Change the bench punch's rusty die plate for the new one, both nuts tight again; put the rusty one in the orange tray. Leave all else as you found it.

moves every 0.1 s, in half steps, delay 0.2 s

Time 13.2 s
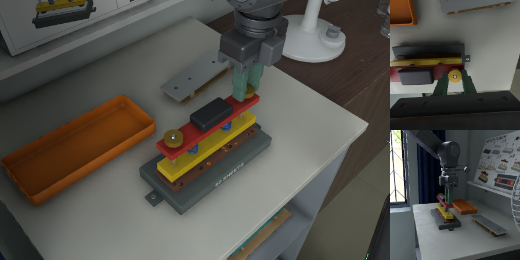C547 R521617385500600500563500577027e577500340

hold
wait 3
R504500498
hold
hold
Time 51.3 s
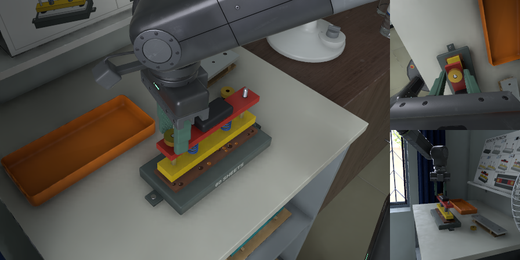C547 R491617357500600500451500587028e563504332

R502500500500492500500
R502500500500454500500
R502500500500412500500
R502500500500392500500
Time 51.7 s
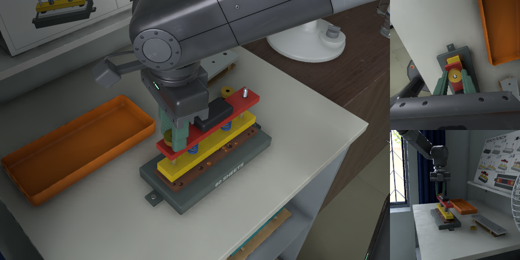C547 R491617357500600500446500584027e563504332

R502500500500390500500
R502500500500390500500
R502500500500388500500
R502500500500388500500
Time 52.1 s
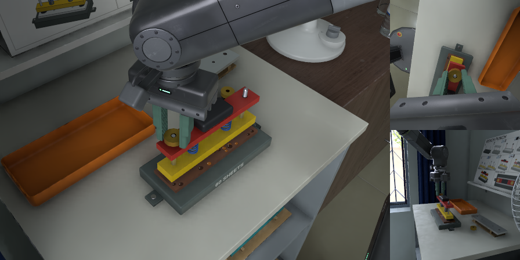C547 R491617357500600500405500530027e563504332

R502500500500390500500
R502500500502390500500
R502500500502388500500
R502500500500388500500
